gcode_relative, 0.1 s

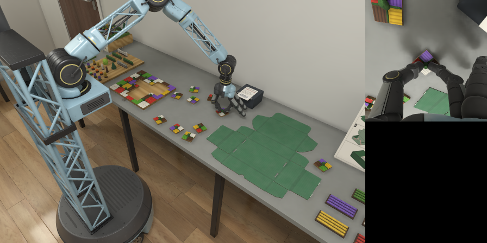R 693 -374 34, 0 0 -100, 49 -87 -1, 10, tips 0 -18 176, 30 120 161, 0 14 178, -30 120 161. Base. Camera -286 -1077 999, 51 54 -66, 71 -70 -2

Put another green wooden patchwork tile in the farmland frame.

G91 G1 X-0.1 Y1.9 Z7.0 A0.0 B0.0 C0.5 S0.0
M100 (index) 0.0 -2.9 1.6
M100 (ring) 0.0 -2.9 2.6
